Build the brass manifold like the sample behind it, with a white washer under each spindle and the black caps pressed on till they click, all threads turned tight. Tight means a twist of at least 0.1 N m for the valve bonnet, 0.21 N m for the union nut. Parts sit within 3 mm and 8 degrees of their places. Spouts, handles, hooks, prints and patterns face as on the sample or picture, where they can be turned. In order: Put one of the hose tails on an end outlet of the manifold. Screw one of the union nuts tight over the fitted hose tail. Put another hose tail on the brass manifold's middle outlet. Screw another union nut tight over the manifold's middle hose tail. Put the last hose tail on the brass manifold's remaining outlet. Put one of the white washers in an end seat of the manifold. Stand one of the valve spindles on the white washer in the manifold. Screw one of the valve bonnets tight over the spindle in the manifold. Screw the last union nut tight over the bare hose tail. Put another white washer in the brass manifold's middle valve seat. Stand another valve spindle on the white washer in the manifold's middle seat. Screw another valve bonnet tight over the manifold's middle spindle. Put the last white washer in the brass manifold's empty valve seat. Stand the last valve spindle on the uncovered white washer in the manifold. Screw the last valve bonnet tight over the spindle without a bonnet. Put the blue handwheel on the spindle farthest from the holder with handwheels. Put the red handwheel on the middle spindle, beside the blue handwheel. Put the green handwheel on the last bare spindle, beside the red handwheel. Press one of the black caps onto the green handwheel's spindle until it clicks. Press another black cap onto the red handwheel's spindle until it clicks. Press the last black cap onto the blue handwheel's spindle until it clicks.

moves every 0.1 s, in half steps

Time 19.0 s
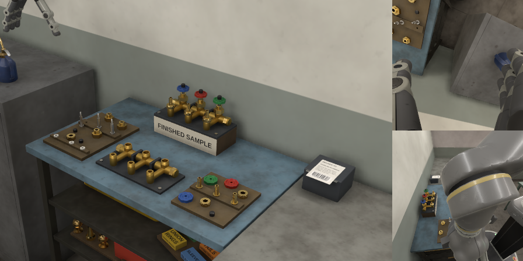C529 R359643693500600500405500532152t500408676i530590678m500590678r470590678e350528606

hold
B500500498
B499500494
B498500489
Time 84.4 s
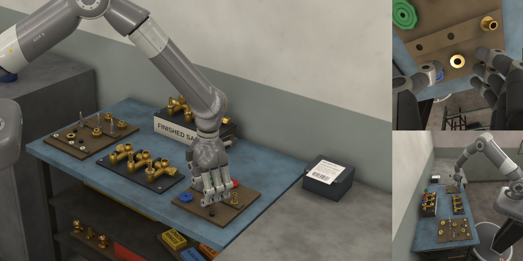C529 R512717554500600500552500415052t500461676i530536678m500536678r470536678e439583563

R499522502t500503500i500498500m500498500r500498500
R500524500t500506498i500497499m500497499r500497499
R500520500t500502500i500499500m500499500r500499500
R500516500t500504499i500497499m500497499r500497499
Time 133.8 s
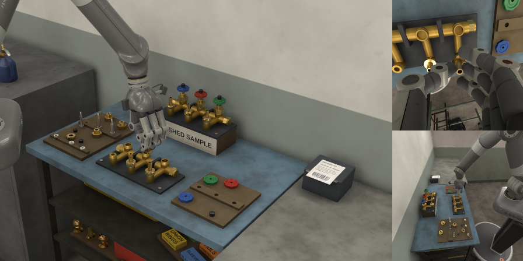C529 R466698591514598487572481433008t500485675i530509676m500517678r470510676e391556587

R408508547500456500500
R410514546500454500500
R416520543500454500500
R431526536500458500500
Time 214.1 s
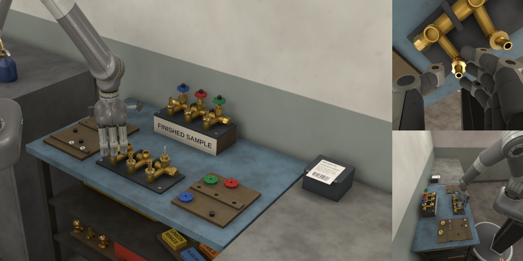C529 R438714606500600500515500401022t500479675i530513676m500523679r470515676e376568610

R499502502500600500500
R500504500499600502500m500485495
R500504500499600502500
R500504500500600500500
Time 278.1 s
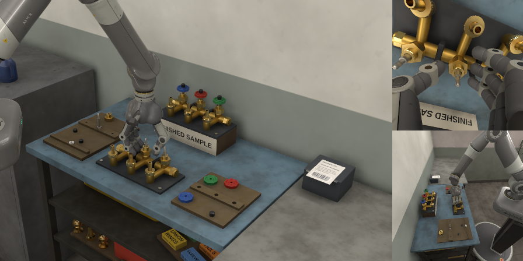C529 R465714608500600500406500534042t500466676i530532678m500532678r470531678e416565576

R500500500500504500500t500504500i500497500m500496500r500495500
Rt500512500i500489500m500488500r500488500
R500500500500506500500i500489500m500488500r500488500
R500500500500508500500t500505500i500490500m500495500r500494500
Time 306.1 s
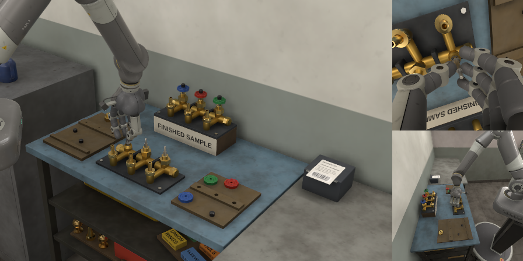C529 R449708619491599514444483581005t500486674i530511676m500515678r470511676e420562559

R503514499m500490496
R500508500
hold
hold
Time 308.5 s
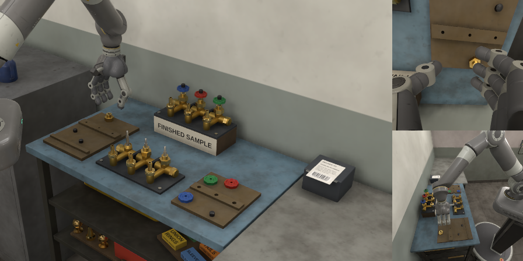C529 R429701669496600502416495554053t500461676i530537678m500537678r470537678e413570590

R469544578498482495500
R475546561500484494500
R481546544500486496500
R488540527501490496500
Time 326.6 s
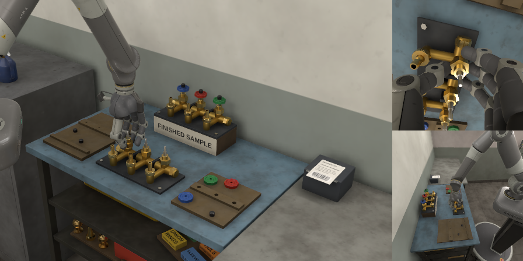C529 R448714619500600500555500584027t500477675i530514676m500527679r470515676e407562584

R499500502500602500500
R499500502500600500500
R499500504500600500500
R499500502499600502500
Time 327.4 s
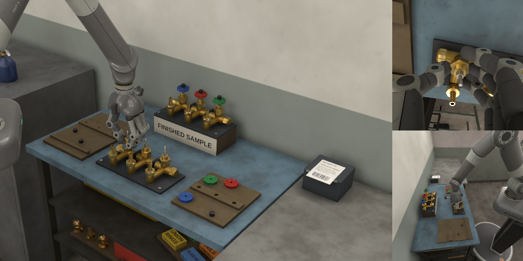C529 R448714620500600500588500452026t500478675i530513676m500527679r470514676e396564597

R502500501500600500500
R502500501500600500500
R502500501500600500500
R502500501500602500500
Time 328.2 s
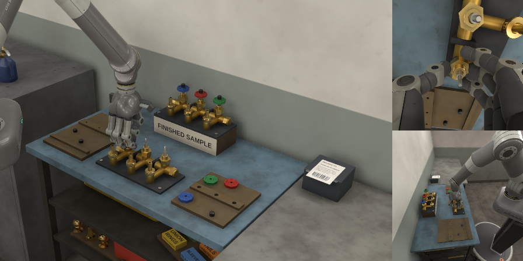C529 R449714620500600499443499418026t500477675i530513676m500527679r470514676e382573613

R501500498500556500500
R500500500501518498500
hold
hold
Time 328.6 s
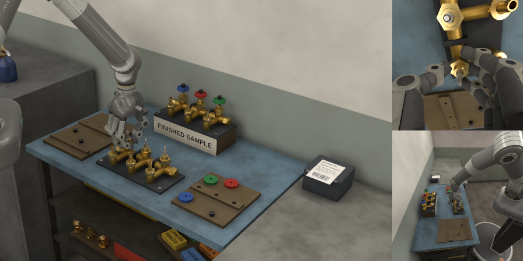C529 R449714620500600500424500435026t500477675i530513676m500527679r470514676e380575615

R500500500500496500500t500510497m500487496r500499500
R500500500502494501500t500503499m500495499r500499500
R498500499502494501500t500499500i500501500m500501500r500501500
R498500499500492500500t500498500i500502500m500502500r500503500
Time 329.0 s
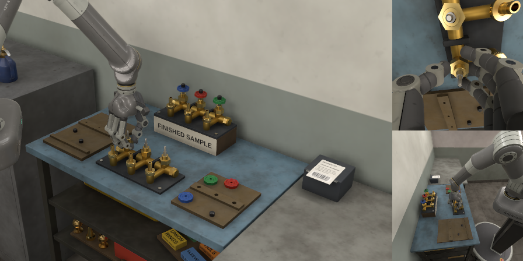C529 R449714620499600500426500432028t500476676i530513676m500528679r470513676e381574615

R500498500500484500500t500497500i500504500m500503500r500505500
R500492500500472500500t500496500i500505500m500504500r500505500
R501486498501442498500t500491499i500515501m500506499r500513501
R499482497500414500500t500492500i500514502m500502499r500513502
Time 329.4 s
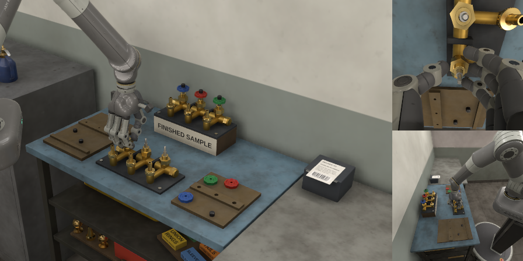C529 R449712620500600500447500415037t500472676i530519676m500532679r470520676e382571611

R498486499500402500500i500511502m500500499r500511502
R498496499500400500500i500506501
R499500497500400500500
R499500497500400500500m500499500
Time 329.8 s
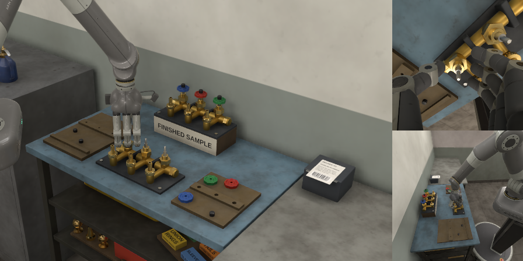C529 R449711620500600500521500402043t500466676i530531678m500533678r470531678e388565603

R499500497500400500500r500501500
R498500499500400500500
R500500500500400500500
R500500500499400502500
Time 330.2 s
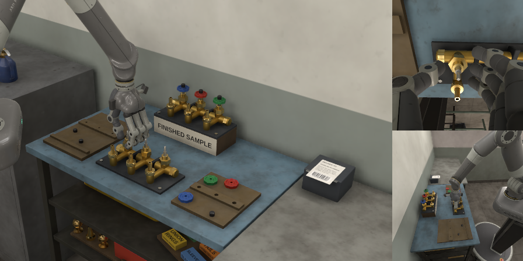C529 R449711620501600500584499446042t500466676i530531678m500532678r470532678e394562595

R501498498499400502500
R499498497500400500500
R498500499502400501500
R500500500500400500500
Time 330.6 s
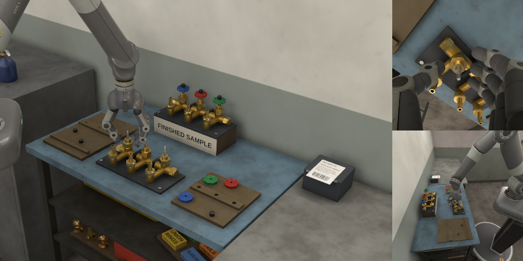C529 R448711620500600500598500521042t500466676i530531678m500532678r470532678e400561588

R503500499500402500500
R500500500499400502500
R500500500499400502500e521500478
R500500500500400500500
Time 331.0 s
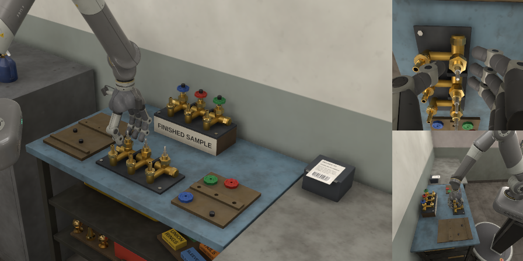C529 R449711620500600500562500578042t500466676i530531678m500532678r470532678e406561583

R500500500500400500500
R501500498500402500500
R501500498500402500500
R500500500500400500500
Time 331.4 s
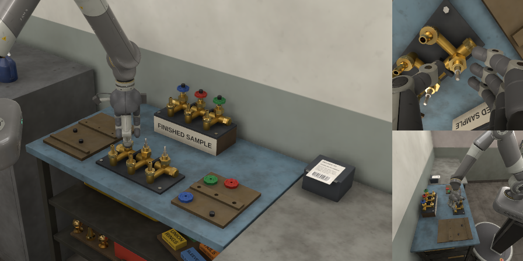C529 R449711620500600500480500598042t500466676i530531678m500532678r470532678e411561577

R500502500500400500500
R500504500500400500500
R500512500499400502500
R500520500499408502500
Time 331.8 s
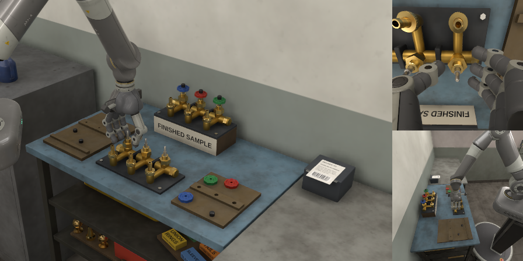C529 R449712620500600500416500555042t500466676i530531678m500532678r470532678e417563571

R500516500500444500500
hold
hold
R500498500500500500500
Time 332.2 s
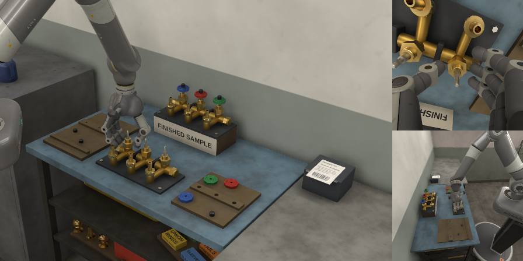C529 R449714620500600500405500533042t500466676i530531678m500532678r470532678e419565570

hold
hold
R500500500500504500500t500504500i500496500m500496500r500496500
Rt500512500i500489500m500488500r500488500
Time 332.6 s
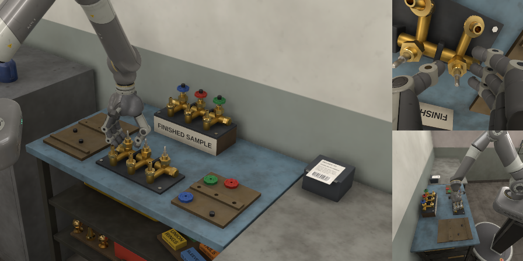C529 R449714620500600500406500533041t500467676i530531678m500531678r470531678e419565570

R501500498500506500500i500489500m500488500
R501500498500508500500t500502500i500499500m500499500r500499500
R500500500500510500500t500504498i500500499m500497498r500500499
R498500499500518500500t500510496i500498499m500494497r500498499
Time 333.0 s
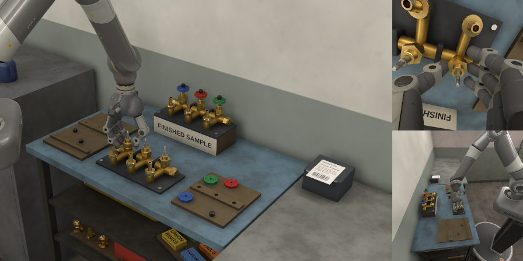C529 R449714620500600500408500539030t500473676i530524678m500526678r470524678e419564570

R499500497500550500500t500514495i500495498m500492497r500495498
R499500497500584500500
R497498497500598500500t500513496i500495499m500489498r500495499e472490530
R497498497500602500500m500488497
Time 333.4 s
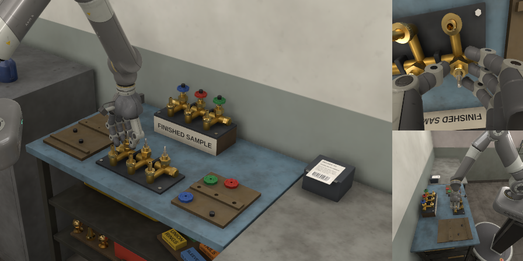C529 R449714619500600500442500581027t500476675i530519676m500527678r470519676e415563575

R496498499500602500500m500487497
R496498499500600500500t500512496i500498500m500486496r500498500
R496500499500602500500i500498500m500485496
R497500501498602499500t500512496r500498500
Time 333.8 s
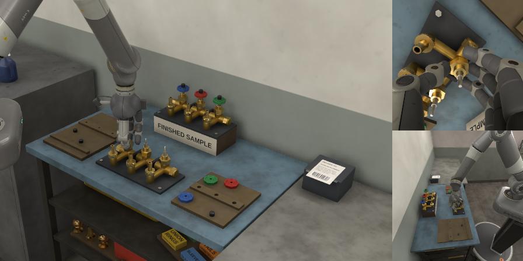C529 R449714619500600501517499599027t500477675i530516676m500527679r470516676e410562581

R497498501498600499500t500512496m500484496
R497498501500600500500
R497500501500600500500
R499500504500600500500
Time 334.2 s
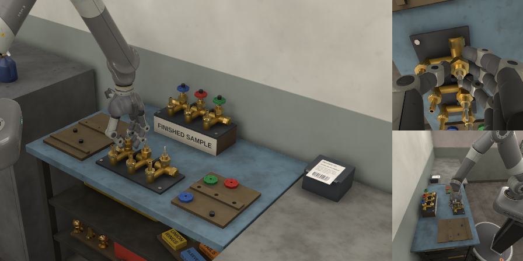C529 R448714619500600500582500558027t500478675i530515676m500527679r470514676e404562587

R499500504500600500500
R499500502500600500500
R499500502499600502500
R501500503499600502500
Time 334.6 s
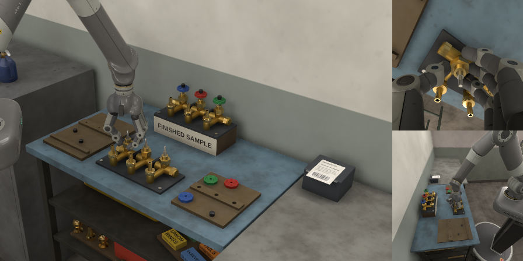C529 R448714620500600500599500483027t500478675i530515676m500527679r470514676e399563594

R501500503500600500500e466512539
R501500503500598500500
R501500503500600500500
R502500501500600500500t500512496i500499500m500482495r500499500
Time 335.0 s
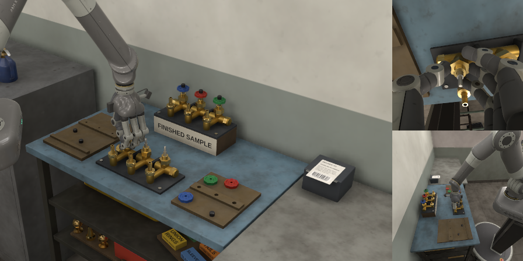C529 R448714620500600500558500419027t500478675i530515676m500527679r470514676e392566602

R502500501500600500500
R502500501500600500500
R503500499500600500500
R503500499500600500500
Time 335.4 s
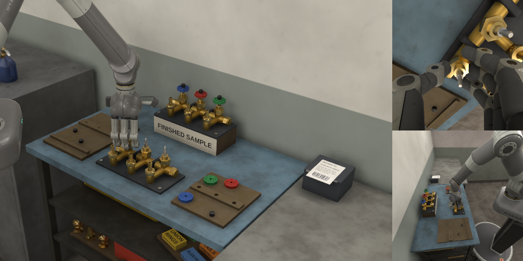C529 R449714621500600500484500401026t500477675i530514676m500527679r470513676e385571610

R503500499500600500500
R501500498500592500500
R501500498500556500500
hold
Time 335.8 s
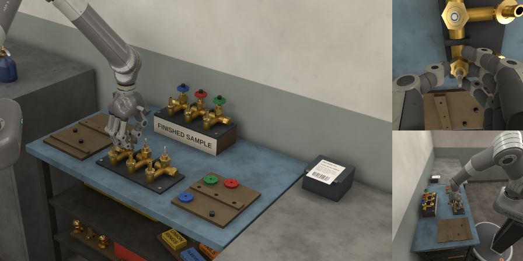C529 R449714620500600500428499430026t500477676i530514676m500527679r470513676e379576617

hold
Rt500510497i500499500m500487497
R500500500501496498500t500503499i500499500m500495499
R500500500501494498500t500499500i500501500m500501500r500501500
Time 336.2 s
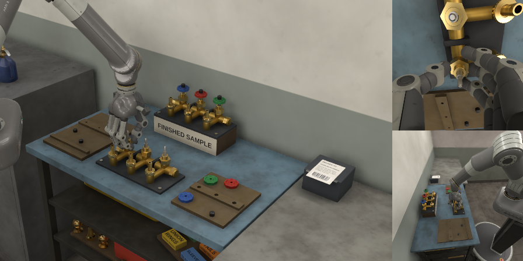C529 R449714620500600500428499430027t500477676i530514676m500527679r470513676e379576617

R498498499500492500500t500498500i500503500m500502500r500502500
R500496500500484500500t500497500i500505500m500503500r500504500
R500494500500470500500t500496499i500505500m500504499r500505500
R499488497500440500500t500491500i500513501m500507499r500514501
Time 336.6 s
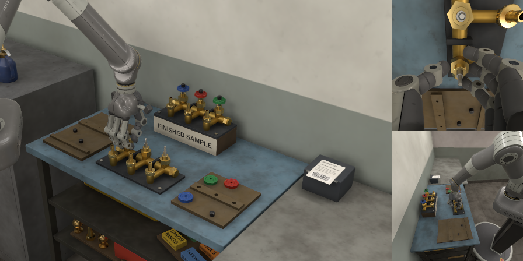C529 R449713620500600500439500421034t500474676i530518676m500531679r470517676e380574615

R499482497500410500500i500513502m500504499r500513502
R499486497500398500500m500499500r500511502
R498496499500396500500i500505501
R498500499499394502500i500503501
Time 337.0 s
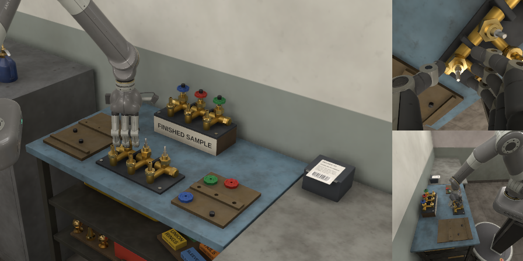C529 R449711620501600500510500400043t500467676i530530678m500533678r470530678e386567606

R499500497499394502500
R499498497502396501500r500501500
R498500499502396501500
R500500500500396500500
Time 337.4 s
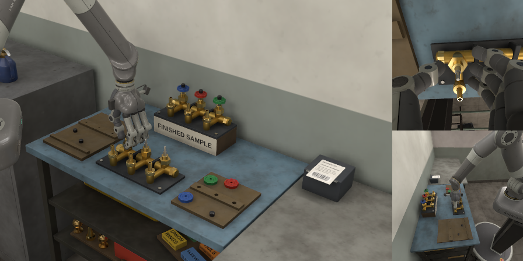C529 R449711620500600500580500440042t500466676i530531678m500532678r470531678e393563597

R500500500500396500500
R500498500500396500500
R499500497500396500500
R501500498500396500500
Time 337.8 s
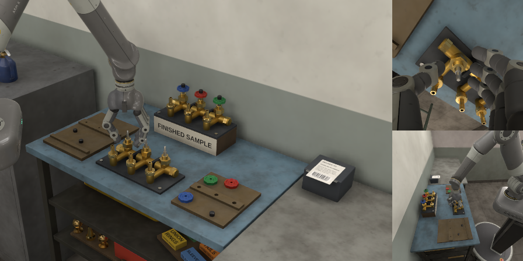C529 R449711620501600500599500517042t500466676i530532678m500532678r470531678e399561590

R500500500500396500500
R500498500499396502500
R501500498499396502500
R501500498500396500500
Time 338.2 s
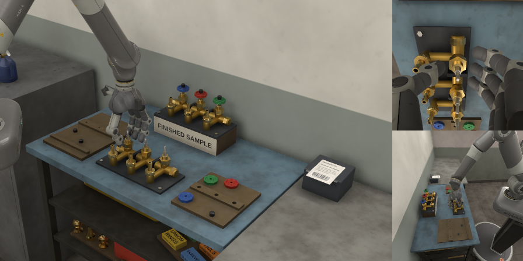C529 R449711620500600500555500583042t500466676i530532678m500532678r470531678e405561583

R500500500500396500500e519500477
R500500500500396500500
R500500500500396500500
R501500498500396500500
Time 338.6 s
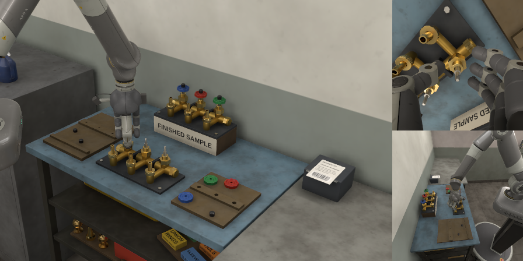C529 R449711620500600500487500599042t500466676i530532678m500532678r470531678e410561578

R500500500500396500500
R500500500500396500500
R500500500500396500500
R500500500499394502500
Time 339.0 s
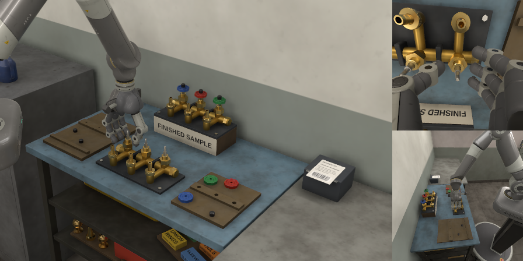C529 R449711620500600500413500550042t500466676i530532678m500532678r470531678e416562571

R500500500499396502500
R500502500500396500500
R500504500500394500500e520510480
R500514500500396500500
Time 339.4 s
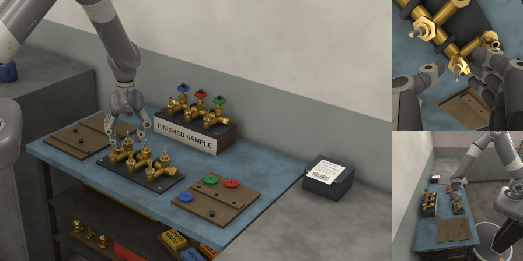C529 R449711620500600500404500470042t500466676i530531678m500532678r470531678e421565565

R500520500500404500500
R499516497502440501500
R500504500
hold
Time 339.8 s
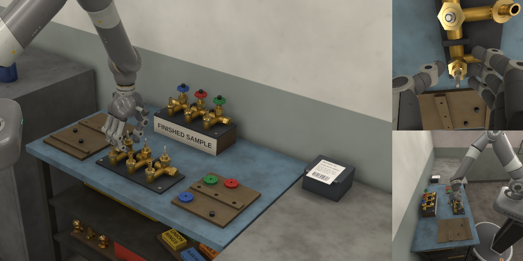C529 R449714620500600500428500430042t500466676i530531678m500532678r470531678e426568563

hold
R500500500500502500500t500504500i500495500m500495500r500496500
R501500498500504500500t500512500i500488500m500487500r500488500
R500500500500506500500t500512500i500488500r500488500
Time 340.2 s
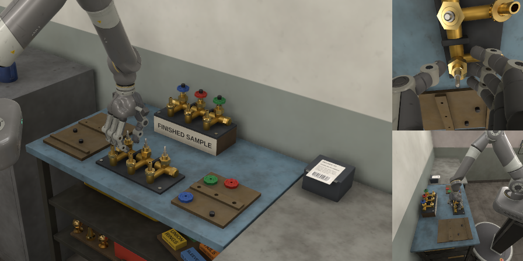C529 R449714620500600500428500431038t500468676i530529678m500529679r470529678e425568563

R500500500500508500500t500503499i500498499m500498499r500499499
R500500500500510500500t500506497i500499498m500496497r500500498
R500500500500518500500t500513495i500497498m500491496r500497498
R501500498500552500500t500517493i500493498m500489496r500493498
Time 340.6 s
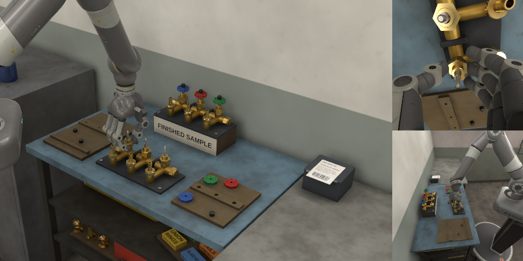C529 R449714620500600500421500439028t500474675i530521677m500525678r470522677e425567564

R501498498500588500500t500516494
R501498496500604500500t500516494i500495499m500486496r500495499
R501498496500608500500
R499498497500608500500i500497500m500484496r500497500
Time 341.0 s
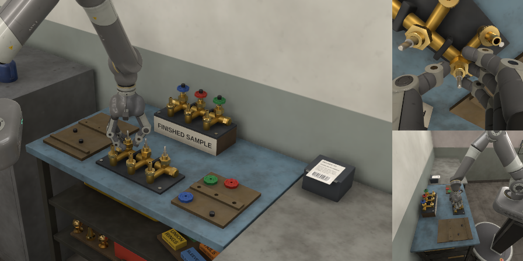C529 R449715620500600500400500508026t500477675i530515675m500526678r470516675e421565569

R499498497498606499500t500515495
R499498497498606499500
R499498497500606500500i500499499m500482495e468490533
R496498499500604500500
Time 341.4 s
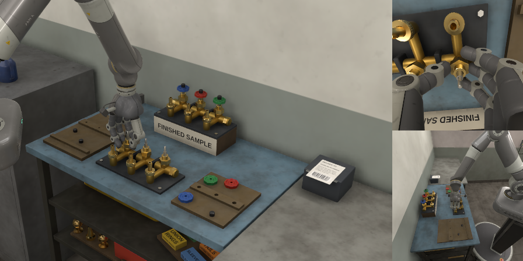C529 R449714619499600500439499579026t500478675i530513675m500527679r470514675e415563575

R496498499498604499500t500515495i500499500m500481495r500498500
R496498499498606499500
R496498500498606499500
R497500501500604500500t500516494i500498500m500479494
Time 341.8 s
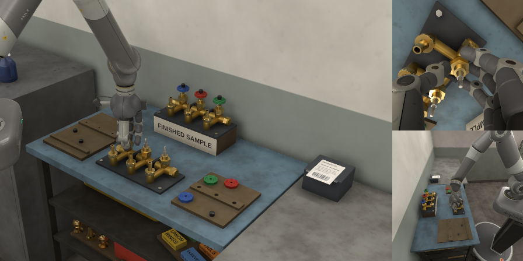C529 R449714619500600500517500599026t500478675i530512675m500527679r470512675e409562582

R497500501500604500500
R497500503498606499500
R497500503498606499500t500514495
R499500504500606500500i500501500m500480494
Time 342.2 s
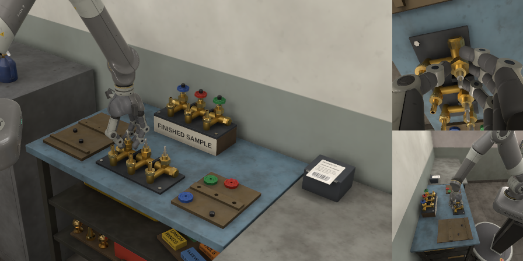C529 R448714619500600500583500555026t500478675i530510675m500527679r470512675e403563589

R499500502500604500500t500513495r500501500
R499500502500604500500i500502500m500481494
R501500503499606502500t500512496m500481495
R501500503499606502500
